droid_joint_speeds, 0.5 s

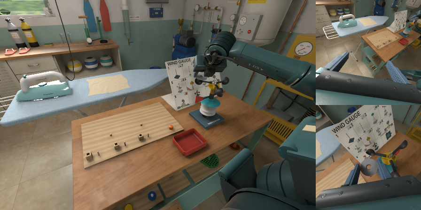R joints 111 90 -97 110 -122 78 58, 465 -544 284, 54 -42 -73, -61 -79 0, 49. L joints -2 70 50 111 -64 90 -30, 370 389 391, 57 -62 -53, -77 -63 -9, 110. Torso joints 389. Base. Head -35 36. Camera 101 -50 533, 67 -46 -58, -57 -82 0

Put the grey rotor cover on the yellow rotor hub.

[-0.07, 0.19, 0.06, -0.31, 0.13, -0.25, -0.47, 0.65, 0.00, 0.00, 0.00, 0.00, 0.00, 0.00, 0.00, 0.00, 0.000, 0.000, 0.000, 0.000, 0.00, 0.00]
